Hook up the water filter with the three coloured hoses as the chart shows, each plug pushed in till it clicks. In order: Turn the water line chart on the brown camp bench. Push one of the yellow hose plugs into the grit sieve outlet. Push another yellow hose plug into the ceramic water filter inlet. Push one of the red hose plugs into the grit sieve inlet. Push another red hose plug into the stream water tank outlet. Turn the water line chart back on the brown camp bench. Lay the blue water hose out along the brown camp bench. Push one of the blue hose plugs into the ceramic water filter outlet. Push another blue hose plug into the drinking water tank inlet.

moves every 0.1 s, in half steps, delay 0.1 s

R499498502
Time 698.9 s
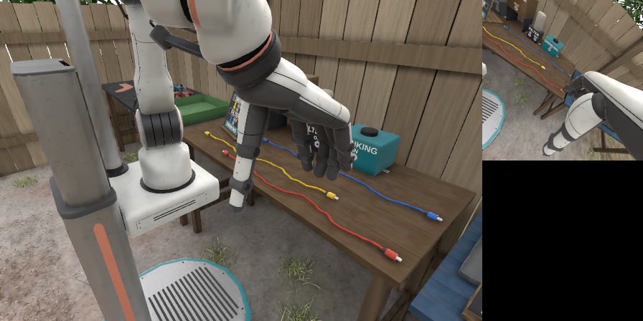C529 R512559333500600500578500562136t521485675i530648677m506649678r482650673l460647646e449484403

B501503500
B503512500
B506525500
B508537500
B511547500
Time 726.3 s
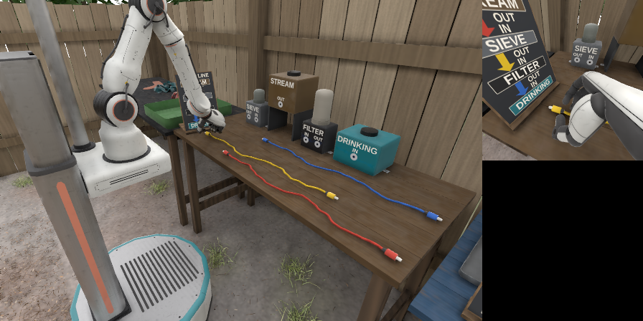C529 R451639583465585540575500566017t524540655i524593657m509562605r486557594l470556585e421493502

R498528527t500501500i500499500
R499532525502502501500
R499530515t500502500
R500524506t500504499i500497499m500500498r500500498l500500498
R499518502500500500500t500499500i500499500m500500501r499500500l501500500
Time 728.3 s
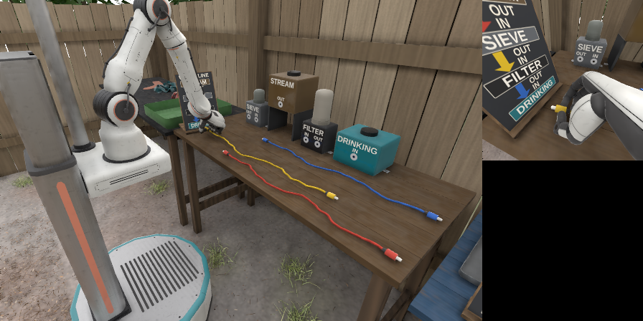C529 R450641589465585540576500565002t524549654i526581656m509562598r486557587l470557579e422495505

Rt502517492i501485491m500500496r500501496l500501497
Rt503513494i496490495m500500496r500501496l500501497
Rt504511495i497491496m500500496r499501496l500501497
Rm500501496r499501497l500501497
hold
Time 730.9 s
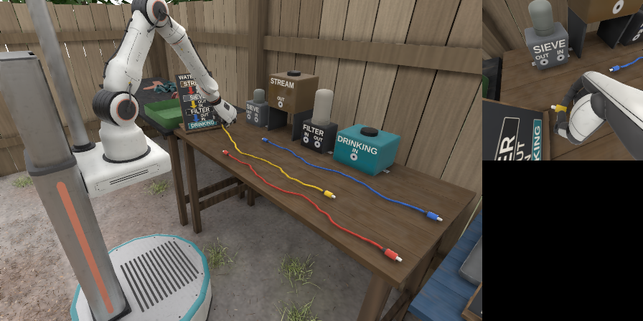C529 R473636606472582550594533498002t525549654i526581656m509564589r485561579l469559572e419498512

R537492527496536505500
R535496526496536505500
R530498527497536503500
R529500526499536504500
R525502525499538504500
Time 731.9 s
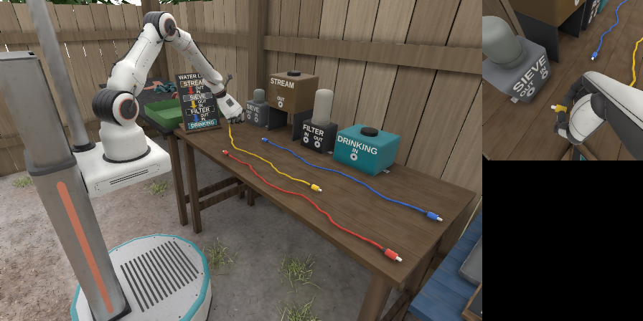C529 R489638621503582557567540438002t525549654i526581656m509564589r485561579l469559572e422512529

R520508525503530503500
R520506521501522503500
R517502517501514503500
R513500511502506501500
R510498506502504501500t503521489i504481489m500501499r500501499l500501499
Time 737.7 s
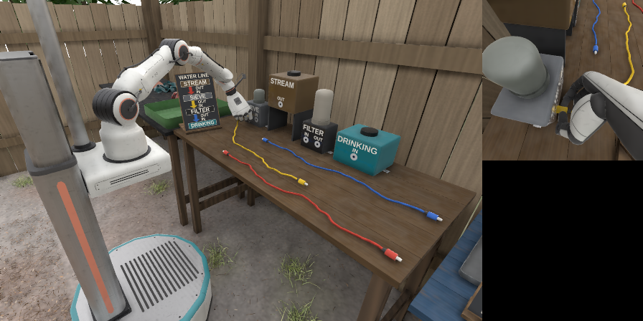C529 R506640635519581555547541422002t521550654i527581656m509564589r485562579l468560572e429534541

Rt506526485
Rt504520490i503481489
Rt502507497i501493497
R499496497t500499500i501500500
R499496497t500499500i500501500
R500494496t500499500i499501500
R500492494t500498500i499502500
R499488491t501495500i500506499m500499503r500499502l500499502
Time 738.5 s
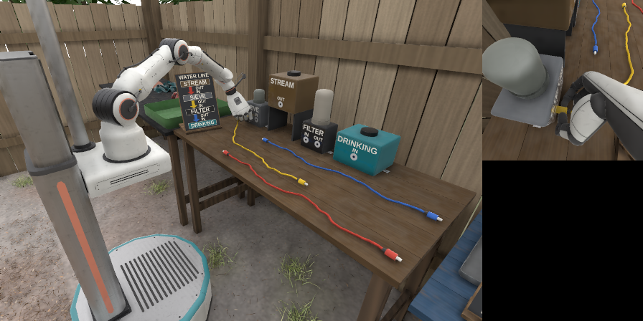C529 R506639635519581555547541422006t521547655i526584657m509564589r485562580l468560572e429533540

R498478484t502491500i499510499m500499508l500500504
R496466477t503494500m500499508r500496506l501499505
R491454467t502498500i499504500m500500509r501495506l502497508
R489446455m500500508r500498508
R501450432495508502500m500499506r500500506l500499503
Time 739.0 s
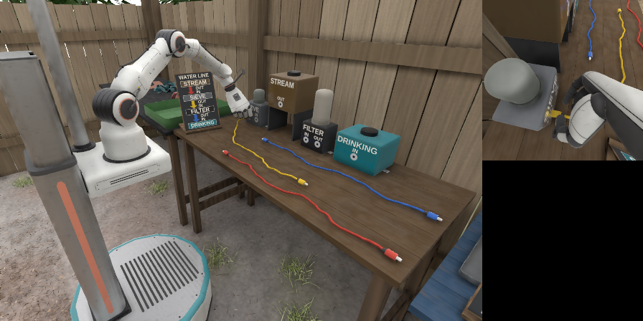C529 R505630628520581555547542422017t524540654i525594656m509562601r486556588l470556581e426521535

R513460411490516503500m500499504r500501505l500500503
R524478400486522503500
R531492398483526504500
R532502399483528504500l501499501
R534502400484530502500
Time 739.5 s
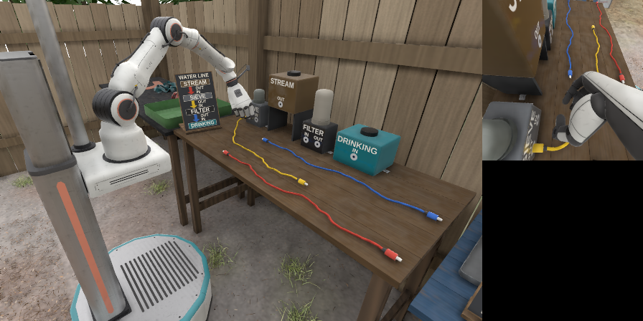C529 R512625602527587541529533410016t524540655i525594656m509561605r486557593l469556584e428514527

R535502398484530502500
R535504398484530502500
R533506397484530502500
R532506399484530502500
R535506398484530502500
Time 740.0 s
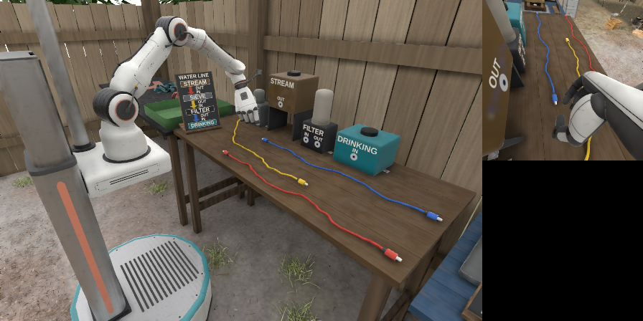C529 R521626574533592521503521402016t524540655i525594656m509561605r486557593l470555585e435514522

R535506398487528501500
R535506398487528499500
R533506397487528499500
R533506397487528499500
R535506398489528500500
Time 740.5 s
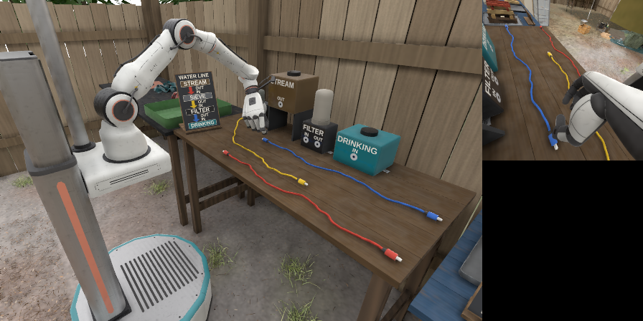C529 R531628546536593502478511403016t524540655i525594656m509561605r486557593l470555585e443516517

R535506398489528500500
R535506398490526498500
R532506399489526496500
R534504400489526496500
R534504400491526495500
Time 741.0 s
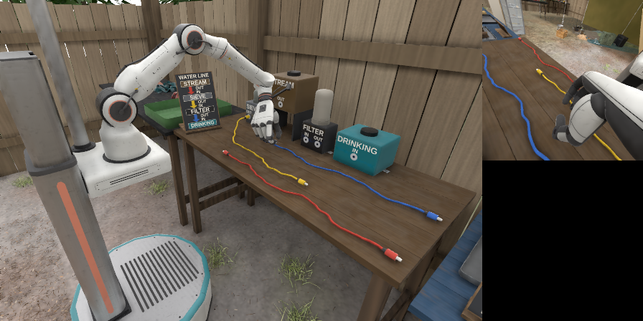C529 R541629517536592485455503411016t524540655i525594656m509561605r486557593l470555585e452521510

R532506399491526495500
R531504398490526494500
R531506398490526492500
R528508399492526493500
R526512399490526492500
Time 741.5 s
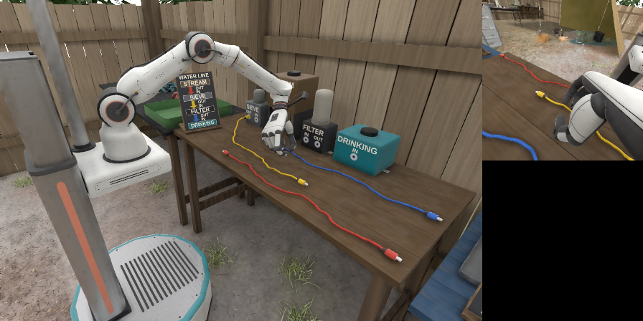C529 R550631489535589470434500425016t524540655i525594656m509561605r486557593l470555585e462527500

R523518408490522492500
R517524423492520493500
R509526448496514494500
R503526469497506497500
R501516487
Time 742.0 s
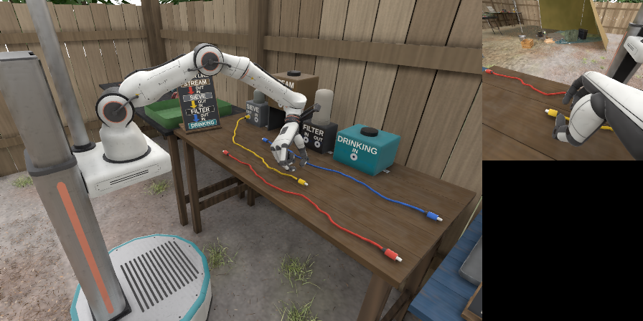C529 R554638471534585460423500436016t524540655i525594656m509561605r486557593l470555585e468536494

R500506496499500497500
hold
hold
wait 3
R497498501
hold
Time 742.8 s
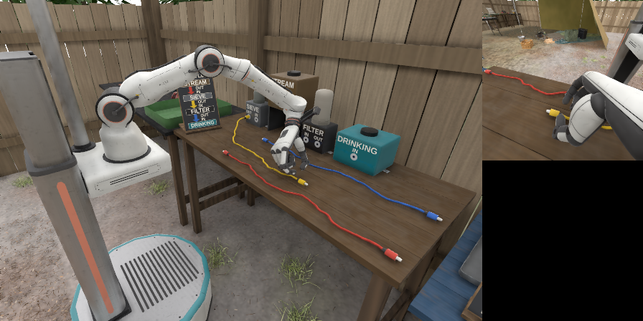C529 R554639470535585459423500436016t524540655i525594656m509561605r486557593l470555585e468536494

R496496500
hold
R498498499
R501502498
R504514489
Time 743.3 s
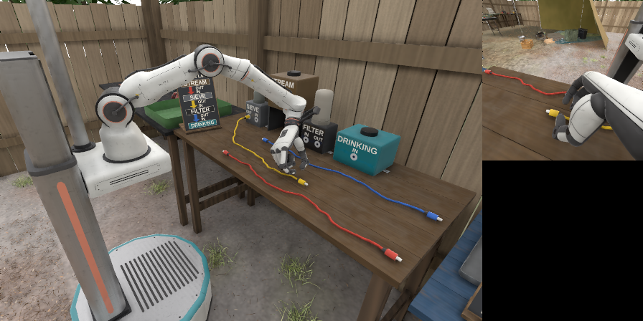C529 R554639470535585459423500436016t524540655i525594656m509561605r486557593l470555585e468536494

R510528480499500502500i499500500
R510534478t501502499i500498499m500500499l500500499
R508534484t501501500i500498500m500501500l500501500
R504528489t500502500
R500522494t500506498i500495498m500500497r500501497l501501497
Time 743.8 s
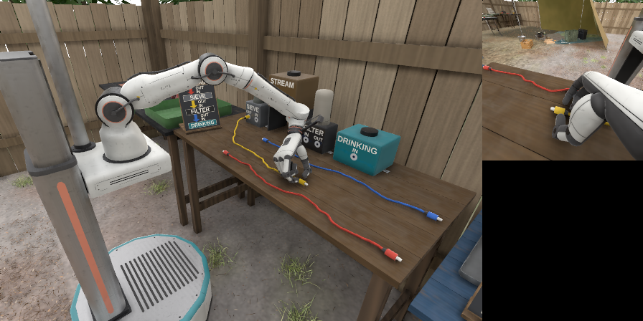C529 R557648466533585459423499436014t524541654i525592656m509562605r486557593l470556585e472544492

R501514498t500499500i500499500m499500500r499500500l501500500
R498508499t501504499i501495499m500500499r500500499l500500499
R497506501t500499502i500500502m500500502r500500502l500499502
Rt500502501i500497501
Rt499502501i500497501
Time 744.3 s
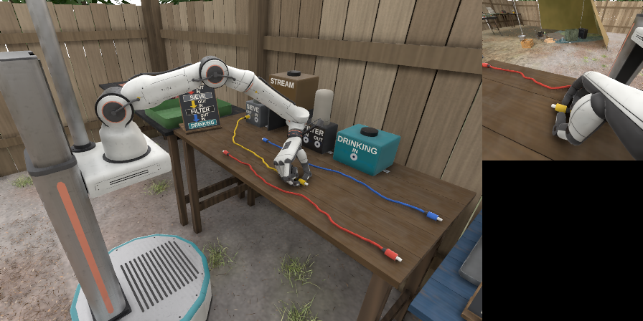C529 R557650466534585459423500436008t525545654i525588656m509562605r486557593l470555585e472545492

Rt499503501i500496501
Rt499503501i500496501
Rt499503501i500496501
R496496499t499501499i500498499
R496486499t500513494i502488494m500500497r500500497l500501497
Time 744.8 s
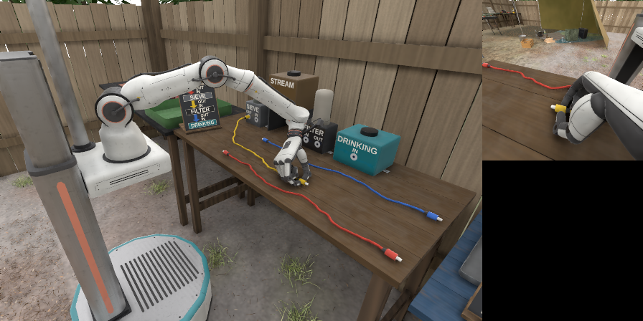C529 R557649466534585459423500436004t525547655i525584657m509561605r486557594l470555585e472545492

R497470497t502522489i504479488m500500495r500500496l501500496
R498458499t502518492i503483491r500500496l501501496
R498462499t502513495i502487494m500500495r500500496l501501496
R498474499t501511496i501489495m500500496r500500496l501501496
R498486499m500500496r500501496
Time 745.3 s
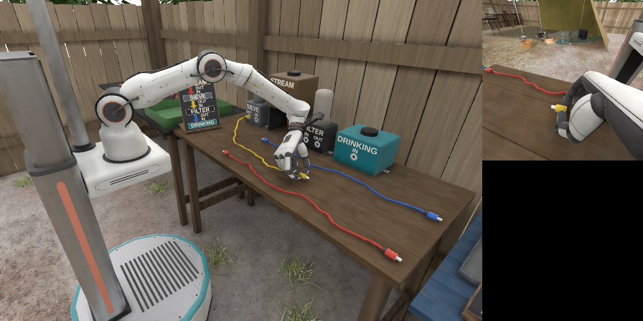C529 R557641465534585459424500436002t524549654i526583656m509562597r486557587l470557578e470540492

Rt501511495m500500496r500501496l500501497
Rm500500496r499501496l500501497
Rm500500496r499501496l500501497
R497496501m500501497l500501497
R501490509502494501500m500501497r500502498l500501498
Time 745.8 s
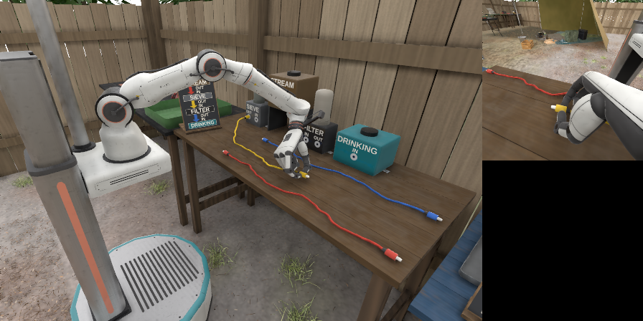C529 R557641466534585459423500436002t524549654i525583656m509562591r486558581l469559573e470539492

R504486519504486501500
R506488530505478504500m500501499r500502499
R506494539507474505500
R507500548509470505500
R506502552509468505500t501514493i503486492
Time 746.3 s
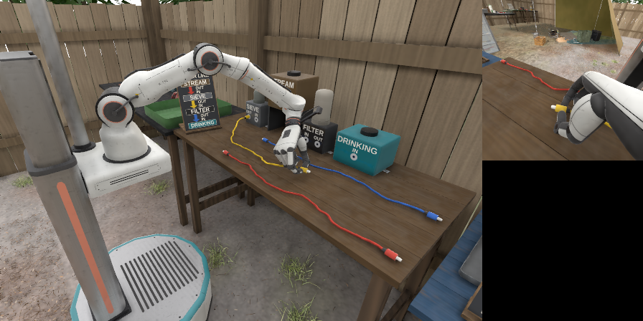C529 R559640475538588471438501421003t524549654i525583656m509563589r486561580l469559572e467533495

R504506555509466504500t501513494i503487493r499501499
R504506557509464504500t501515493i503485492
R503504555509466504500t502518492i503482490
R504502557510466502500t502520490i503480488
R504500557510466502500t503523488i504477486
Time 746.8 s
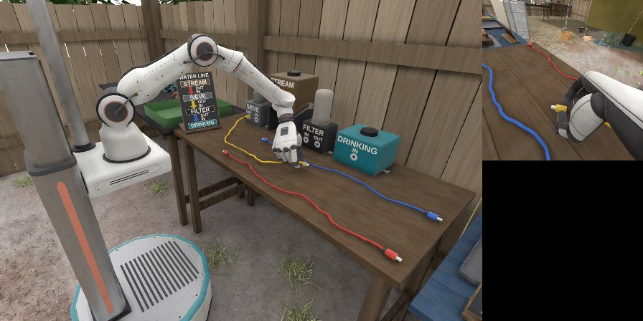C529 R561642492541591491467506406002t524550654i529583656m509563589r485561579l469559572e462526498

R502500556510466502500t503525487i502476485
R503500555510466502500t505526486i499478487
R503498553509466499500
R503496553509464499500
R503494553509464499500
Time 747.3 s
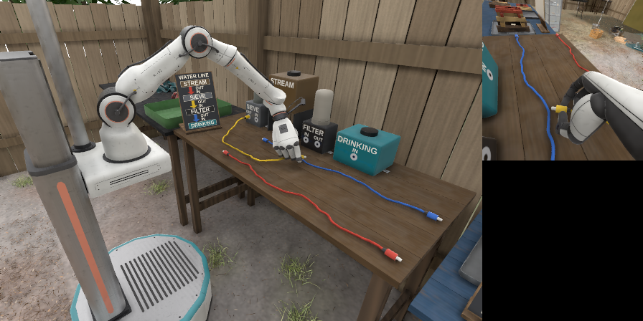C529 R562642508539591512498513401002t521550654i527582655m509563589r485561579l469559572e457520500

R503494548510466497500
R502496546510466497500
R500496545510466497500
R500494545510466497500
R500494545510466497500t508526485
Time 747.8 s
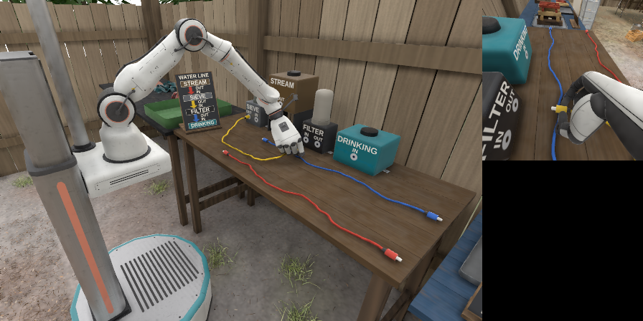C529 R563642523534589531530521407002t521550654i527582655m509563589r485561579l469559572e453515499

R502494546510466497500
R505492547508468497500
R509492544508472497500
R512494535505482498500
R515496523503490499500
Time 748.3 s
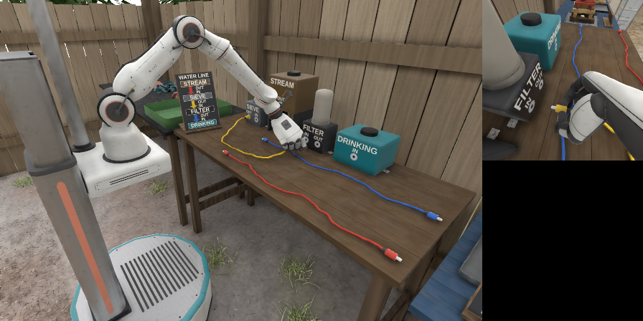C529 R564640536526586544553525419002t523550654i527582655m509563589r485561579l469559572e452514498

R512498513t505525486i503479489
R508496507503498499500t505521489i503483492m500501498r500501498l500501499
R503496503t504517491i501487494m500501497r500501497l500501498
R502498501t503512493i498490496m500501498r500501498
Ri498491496
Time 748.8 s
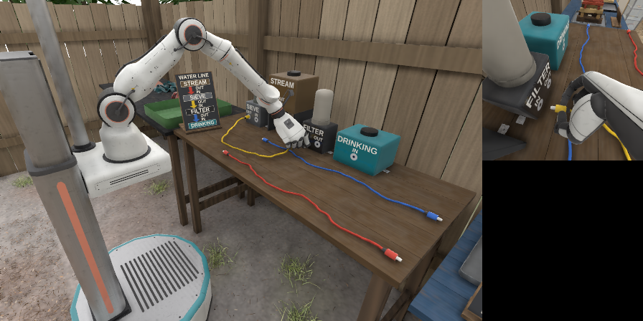C529 R566640539525585546555526421003t524549654i526582656m509565587r486562577l468560570e453515499

Rt503512494m500500501r500500501l501500501
hold
hold
hold
R504498506498498499500
R510498512497496501500i502489494m500499501l501499501
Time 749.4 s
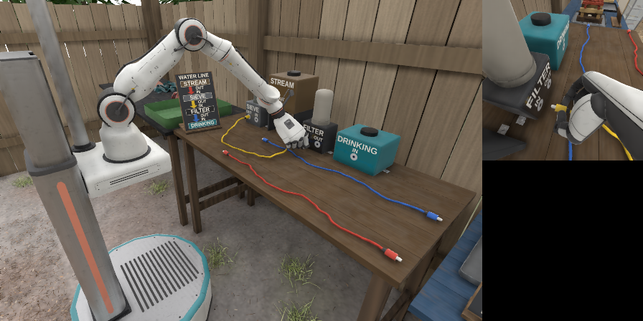C529 R567640539525585546556526421003t525550653i525583657m509565587r486562579l469560571e454515499

R512498513
R512498513t501512495i502487494m500500501
R512498513500498500500t501511495i502489494
R513498511
R513498509
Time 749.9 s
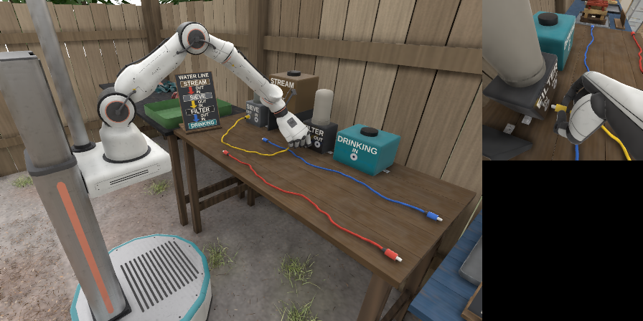C529 R570641542523586545557526422003t525550653i525583657m509564589r486562579l469560572e456519501

R512496509500500500500
R507496509499502502500
R505492508500504500500
R506492507t501513494i503486492
R504492506500502500500t502516493i504483491
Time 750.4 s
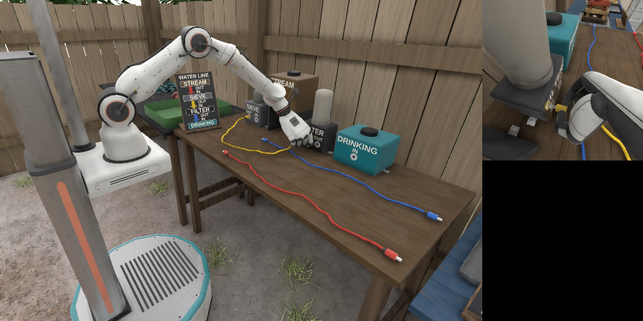C529 R573640544524586545555526421003t525550653i525583657m509564589r486562579l469560572e457521502

Rt502518492i504481489
Rt503521490i504478487
Rt503523488i503476485
Rt504524488i505475485
hold
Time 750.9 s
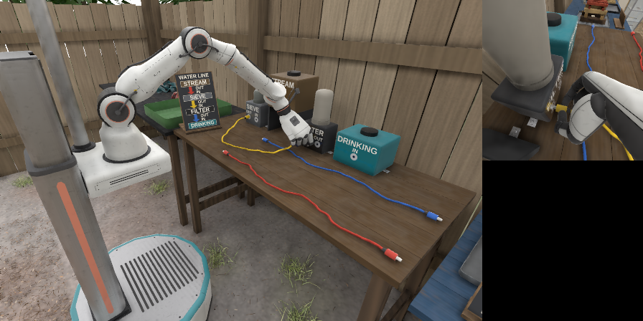C529 R573640545524586544555526420002t524551653i526583656m509564589r486562579l469560572e457522502

R502498505499502497500
R503498510499506497500
R506496513500506500500
R508496512499506502500
R510494512
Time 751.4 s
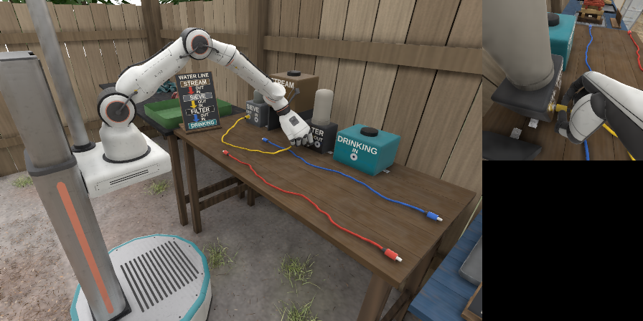C529 R574641545526587543551526418002t523551653i527583656m509564589r486562579l469560572e458524504

R511492515500502500500
R513492516
R514492518
R514492518
R512494513
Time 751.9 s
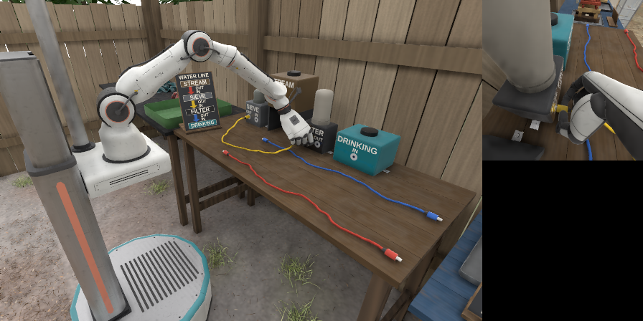C529 R575640546526587542549526417001t521551653i527583656m509564589r486562579l469560572e458525505

R504496506501494498500
R500498500501490496500
R500498500501490498500
hold
R499498502
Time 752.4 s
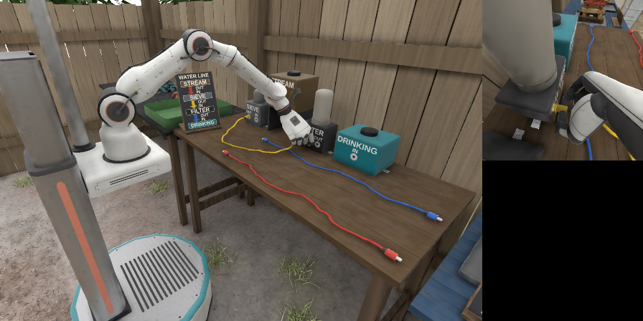C529 R575641546525586544553526419001t523551653i527583656m509564589r486562579l469560572e458524503

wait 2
R497498501
R494498498
hold
R494498498
hold
